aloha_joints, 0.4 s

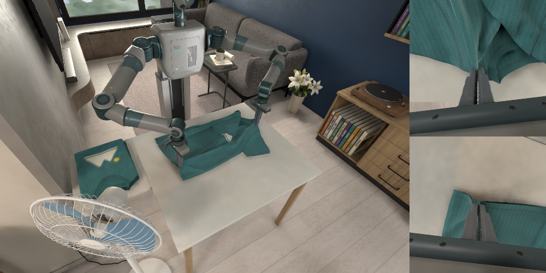R joints 72 46 -88 99 -104 81 -44, 603 -270 63, 0 0 -100, -99 -14 0, 4. L joints 71 58 -90 115 74 -79 -24, 518 325 64, 1 0 -100, -99 -14 -1, 4. Torso joints 701. Base. Camera 1283 -526 968, -62 37 -70, 48 87 3
[1.241, 1.019, -1.570, 2.002, 1.285, -1.382, -0.418, 0.03, 1.264, 0.795, -1.532, 1.731, -1.817, 1.422, -0.765, 0.03, 0.701, 0.000, 0.000, 0.000]

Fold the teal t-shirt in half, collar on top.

[1.330, 1.023, -1.542, 2.016, 1.345, -1.448, -0.465, 0.01, 1.331, 0.823, -1.500, 1.783, -1.782, 1.479, -0.745, 0.00, 0.701, 0.000, 0.000, 0.001]
